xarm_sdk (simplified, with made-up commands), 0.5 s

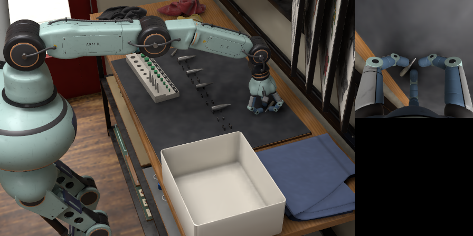R 720 -132 14, 18 -3 -98, -63 76 -14, 23, tips 0 -20 132, 17 10 132, -17 10 132. Base. Camera -42 -1422 1151, 25 74 -62, 94 -34 -3
arm.set_servo_cartesian([720.3, -132.1, 14.4, -171.8, 6.6, -139.6])
arm.set_gripper_position(140)
arm.move_thumb(0.0, -19.9, 132.3)
arm.move_index(16.7, 9.5, 132.1)
arm.move_middle(-17.4, 9.7, 132.5)
base.move(0.0, 0.0, 0.0)

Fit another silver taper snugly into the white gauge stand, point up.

arm.set_servo_cartesian([721.0, -132.8, 11.1, -171.8, 6.7, -139.6])
arm.set_gripper_position(84)
arm.move_thumb(0.0, -14.9, 132.3)
arm.move_index(12.7, 7.6, 133.1)
arm.move_middle(-13.4, 7.7, 132.5)
base.move(0.0, 0.2, 0.0)
